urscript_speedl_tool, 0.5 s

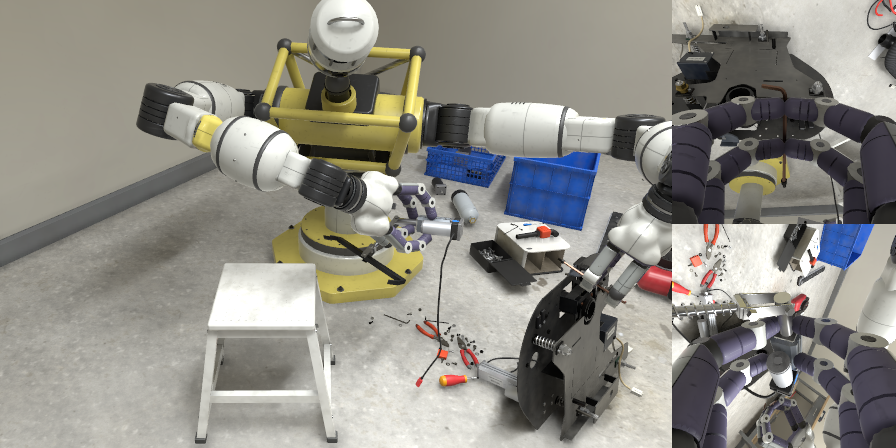R 220 701 1267, 71 54 46, 22 -78 58, 12, tips 30 -15 234, 29 22 234, -29 26 234, -29 -33 234. L 617 754 1059, -19 97 18, -69 0 -72, 0, tips 30 11 209, 29 -10 209, -29 -10 210, -29 12 210. Camera 1221, 1 49 87, 100 -2 0

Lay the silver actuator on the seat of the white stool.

speedl(in_tool([0.136, -0.046, -0.167, 0.06, 0.23, -0.17]), a=5) # right
rq_move(255) # right
set_thumb([0.000, 0.000, 0.000]) # right
set_index([0.000, 0.000, 0.000]) # right
set_middle([0.000, 0.000, 0.000]) # right
set_ring([0.000, 0.000, 0.000]) # right
speedl(in_tool([0.000, 0.000, 0.000, 0.00, 0.00, 0.00]), a=5) # left
rq_move(255) # left
set_thumb([0.000, 0.002, 0.002]) # left
set_index([0.000, 0.000, 0.000]) # left
set_middle([0.000, 0.003, -0.002]) # left
set_ring([0.000, 0.000, -0.002]) # left
